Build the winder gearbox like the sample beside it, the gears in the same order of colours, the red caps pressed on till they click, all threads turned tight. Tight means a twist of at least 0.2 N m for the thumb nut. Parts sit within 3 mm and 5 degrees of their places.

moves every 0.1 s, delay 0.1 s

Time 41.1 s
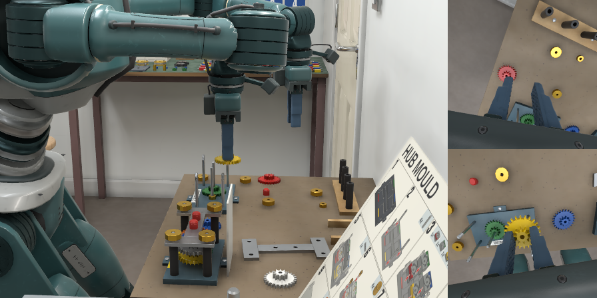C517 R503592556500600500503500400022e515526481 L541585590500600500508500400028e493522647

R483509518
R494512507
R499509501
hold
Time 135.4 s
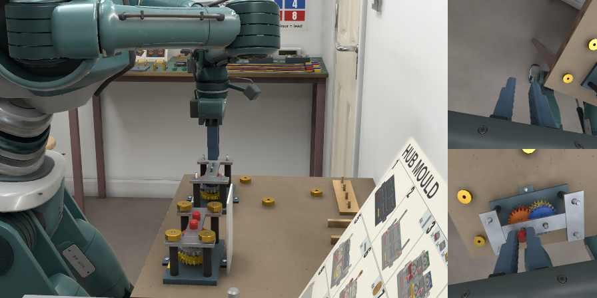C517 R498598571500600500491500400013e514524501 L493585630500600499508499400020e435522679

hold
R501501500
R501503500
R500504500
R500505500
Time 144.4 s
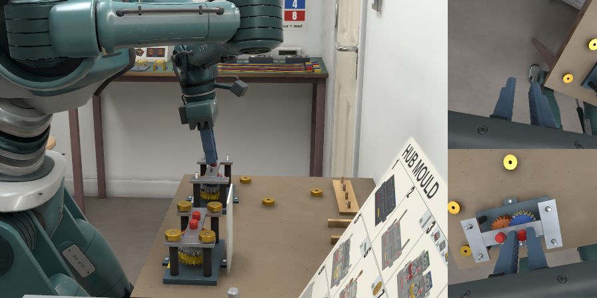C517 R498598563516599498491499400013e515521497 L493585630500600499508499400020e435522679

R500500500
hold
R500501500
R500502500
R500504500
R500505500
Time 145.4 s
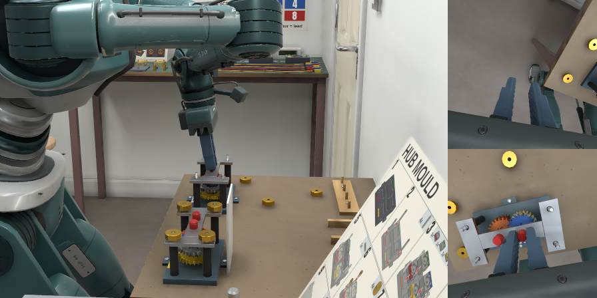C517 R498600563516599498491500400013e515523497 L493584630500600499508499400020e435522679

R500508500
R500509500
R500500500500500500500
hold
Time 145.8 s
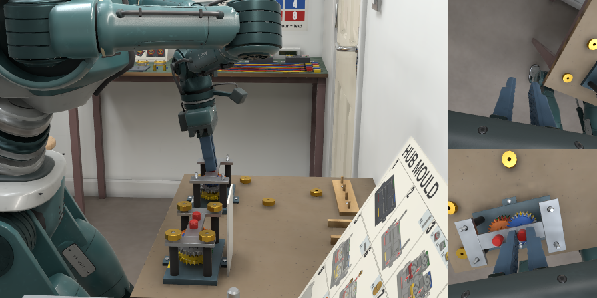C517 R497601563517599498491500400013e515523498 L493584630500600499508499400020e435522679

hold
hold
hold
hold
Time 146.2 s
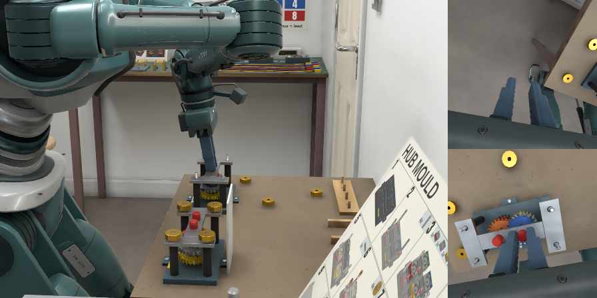C517 R497601563516599498491500400013e515523498 L493584630500600499508499400020e435522679

R500499500
R500498500
hold
hold
R500500500
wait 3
R500500500500500500510
R500500500500500500508
hold
hold
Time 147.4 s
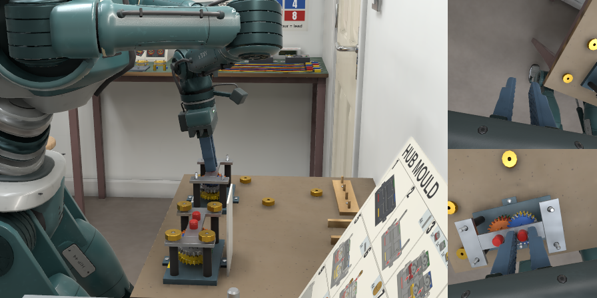C517 R498601563516599498491500400021e515523498 L493585630500600499508499400020e435522679

R500497500 L500501498500497500518
R500491499 L499505492500491500500
R502484494 L499512484500481500500
R505479483500501501500 L498520473500466500500
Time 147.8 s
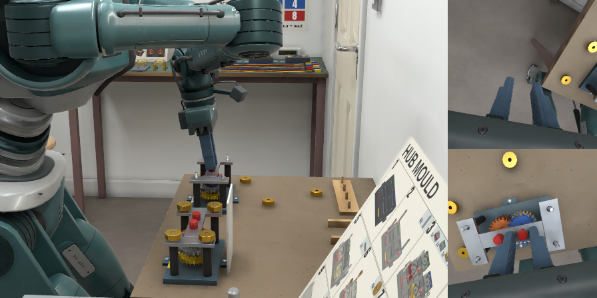C517 R498598562516599498491500400021e515521496 L493586628500600499519499402034e439523678

R508479471500502502500 L498525465500456500500
R511486462500502503500 L498527462499453500500
R512492458500502503500 L497527462499452500500
R513493455500503503500 L497527462499452500500e540514485
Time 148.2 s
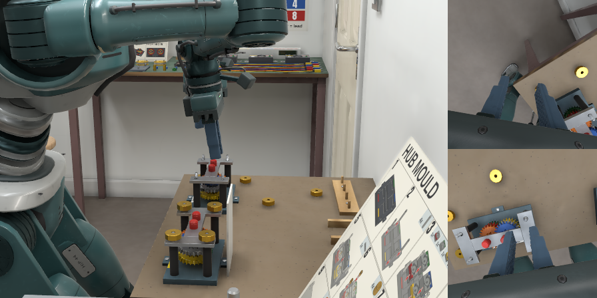C517 R502590549513599498488500401021e515516477 L492597613500600499575500434038e455527675

R513493454500503504500 L497525465499455499500e537515482
R513493453500503504500 L498519474500466499500
R514493453500503503500 L499512483499478500500
R514493453500503503500 L500505493499490500500
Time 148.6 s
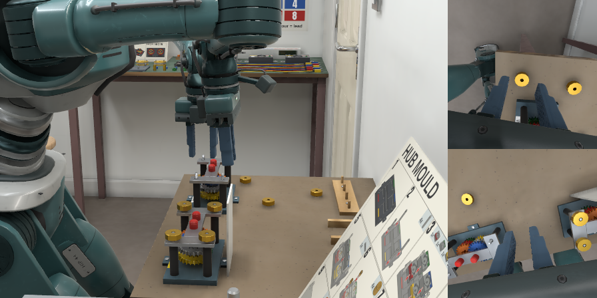C517 R507587528508600499484500401021e507514453 L491607599500600500599500486038e468533668

R513493453500503503500 L500501499
R513493453500503503500
R514493454500503503500 L500500500500500500500
R513494457500503503500e470497469 L500500500
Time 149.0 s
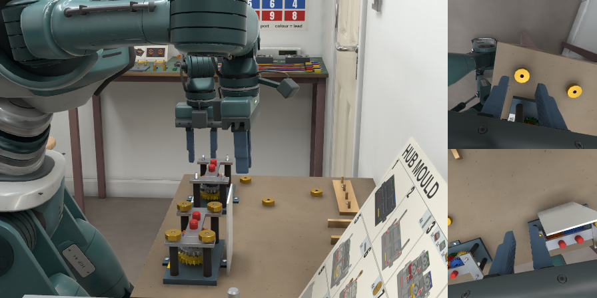C517 R513584507503600500480500402021e494514434 L491608598500600499600500491038e468534668

R510496463500503503500
R506502477
R504508489
R502507496
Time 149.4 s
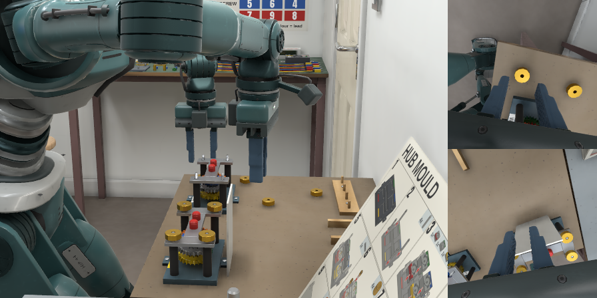C517 R517584494500600500476500403021e486515427 L491608598500600499600500491038e468534668

L500500500
hold
hold
L500505500
L500511500
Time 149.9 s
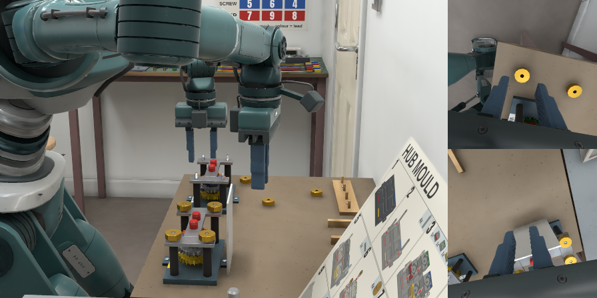C517 R517585493500600500476500403021e486515427 L491608598500600499600500491038e468534668

L500518500
L500521500
L500518500
L500513500500500500462
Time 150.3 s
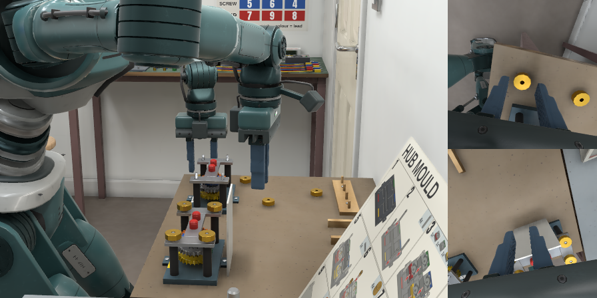C517 R517585493500600500476500403021e486515427 L491615598500600499600500491038e468537667

L500507500
hold
hold
hold
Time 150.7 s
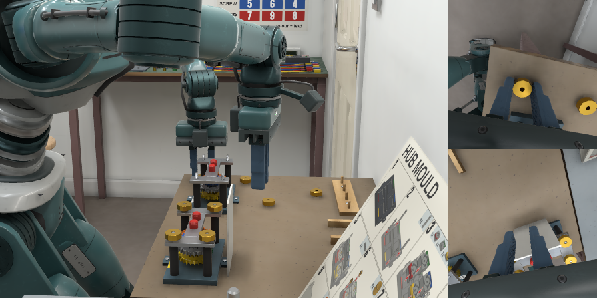C517 R517585493500600500476500403021e486515427 L491618598500600499600500491025e469539667

L500493500e501494500
L500484500
L500472500
L500462500500498500500
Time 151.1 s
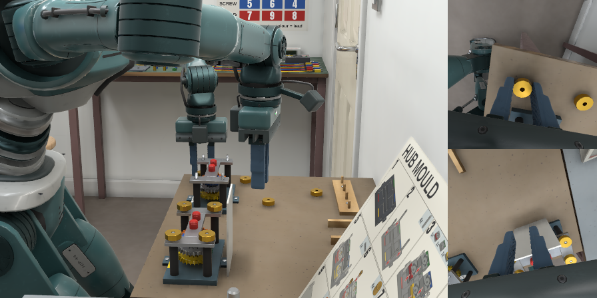C517 R517585493500600500476500403021e486515427 L491614598500600499600500491025e468535668

L500459495501492500500
L500464489500483501500
L501476486500469501500e515493491
L502488484500456500500e517500489
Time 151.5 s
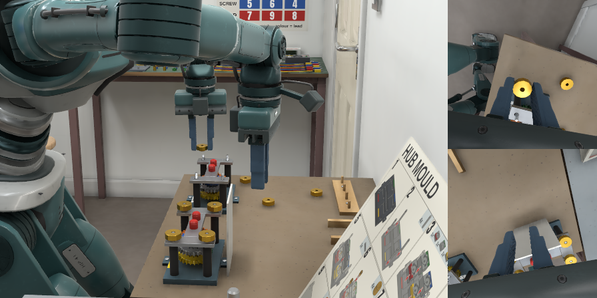C517 R517585493500600500476500403021e486515427 L491597595500600499599500511025e471530667

L502494481500450500500e519506486
L501497479499450500500e519507485
L501498481499451500500e516507486
L501500485500455500500e513507489
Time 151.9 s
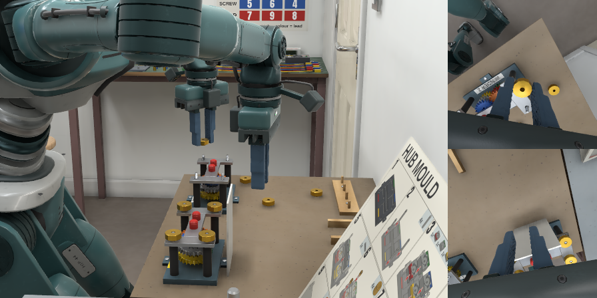C517 R517585493500600500476500403021e486515427 L491594587500600499566501575025e479533661

L501505489500471500500
L501509492500489500500
L500506496
L500502499
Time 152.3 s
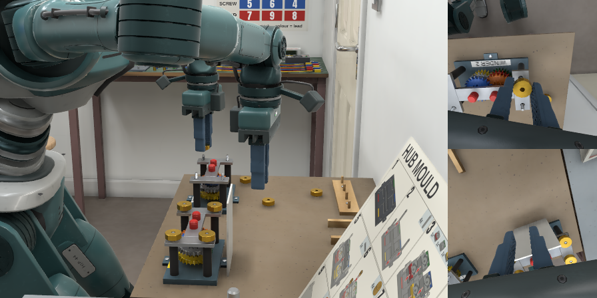C517 R517585493500600500476500403021e486515427 L492597582499600500536501593025e482536657

hold
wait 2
L500502501
L500504501
L500505500
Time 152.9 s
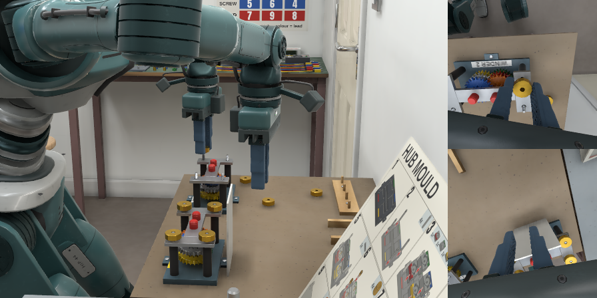C517 R517585493500600500476500403021e486515427 L492597583500600500536501593025e482536657

L500505500
L500506500
L500505500
hold
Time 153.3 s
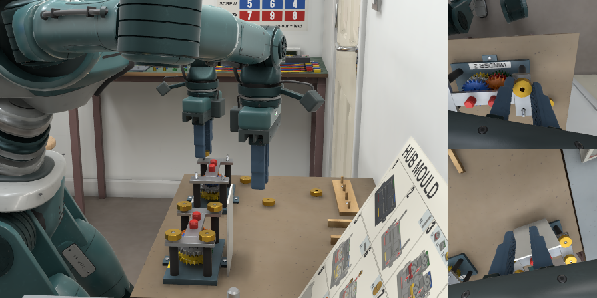C517 R517585493500600500476500403021e486515427 L492600583500600499536501593025e482537657

hold
L500500500500522500500
L500500500500545500500
L500500500500552500500
